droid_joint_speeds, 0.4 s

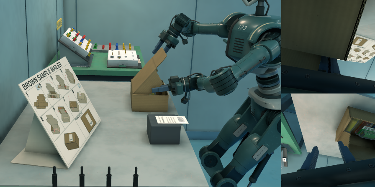R joints 78 52 -68 128 60 -94 44, 462 -186 1002, 55 0 -84, -36 90 -23, 54. L joints 66 36 -105 120 -22 -88 105, 505 109 902, 98 0 -18, -1 100 -2, 3. Torso joints 359. Base. Camera 709 1755 1398, -8 -95 -30, -100 7 4

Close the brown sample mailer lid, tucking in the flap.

[0.30, -0.26, 0.10, -0.54, 0.63, -0.27, -0.78, 0.41, 0.00, 0.00, 0.00, 0.00, 0.00, 0.00, 0.00, 0.95, 0.000, 0.000, 0.000, 0.000]
